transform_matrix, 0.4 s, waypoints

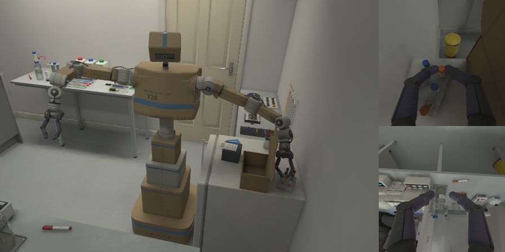R 534 -486 233, 50 0 -87, 0 100 -1, 29, tips 0 -23 146, 0 23 146. L 362 761 83, 77 4 -64, 5 -100 0, 10, tips 0 13 146, 0 -13 146. Base. Camera 1540 443 991, -86 -16 -49, -20 98 4
right matrix: -0.867 -0.004 0.498 0.534 -0.007 1.000 -0.004 -0.486 -0.498 -0.007 -0.867 0.233; gripper: 0.029; thumb: 0.000 -0.023 0.146; index: 0.000 0.023 0.146
left matrix: 0.640 0.050 0.767 0.362 0.032 -0.999 0.039 0.761 0.768 -0.001 -0.641 0.083; gripper: 0.010; thumb: 0.000 0.013 0.146; index: 0.000 -0.013 0.146
base: 0.000 0.000 0.000

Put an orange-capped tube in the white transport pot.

right matrix: -0.867 -0.004 0.498 0.533 -0.008 1.000 -0.004 -0.486 -0.498 -0.008 -0.867 0.233
left matrix: 0.640 0.050 0.767 0.363 0.032 -0.999 0.039 0.761 0.768 -0.001 -0.641 0.093; gripper: 0.000; thumb: 0.000 -0.001 0.140; index: 0.000 0.007 0.136
